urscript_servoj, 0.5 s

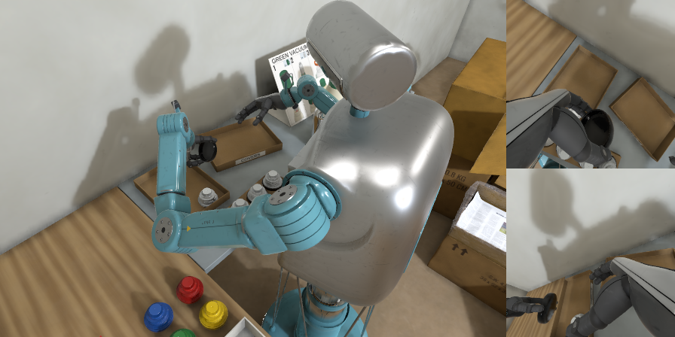R joints 5 30 3 130 55 -69 81, 438 -170 1096, 18 93 -33, 87 -31 -38, 89, tips 15 -5 124, 21 99 125, 4 99 125. L joints 57 18 -48 92 63 -91 117, 486 -7 1062, -21 -83 -52, -45 -39 80, 69, tips 15 -5 124, 21 -89 126, 4 -89 125. Torso joints 400. Base. Camera -115 601 1796, 41 -59 -70, -83 -56 -1
servoj([0.0891, 0.5151, 0.0474, 2.2771, 0.9603, -1.2046, 1.4179]) # right
rq_move(20) # right
set_thumb([0.015, -0.005, 0.124]) # right
set_index([0.021, 0.099, 0.125]) # right
set_middle([0.004, 0.099, 0.125]) # right
servoj([1.0017, 0.3061, -0.8409, 1.6066, 1.0940, -1.5921, 2.0468]) # left
rq_move(71) # left
set_thumb([0.015, -0.005, 0.124]) # left
set_index([0.021, -0.089, 0.126]) # left
set_middle([0.004, -0.089, 0.125]) # left
set_torso([0.400])
set_base([0.000, 0.000, 0.0000])

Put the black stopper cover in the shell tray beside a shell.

servoj([0.0615, 0.6028, 0.0693, 2.3026, 0.7993, -1.2734, 1.4323]) # right
rq_move(19) # right
servoj([1.0898, 0.2751, -1.0080, 1.4957, 0.9244, -1.5676, 1.8002]) # left
rq_move(110) # left
set_thumb([0.015, -0.022, 0.123]) # left
set_index([0.020, -0.080, 0.126]) # left
set_middle([0.004, -0.082, 0.124]) # left
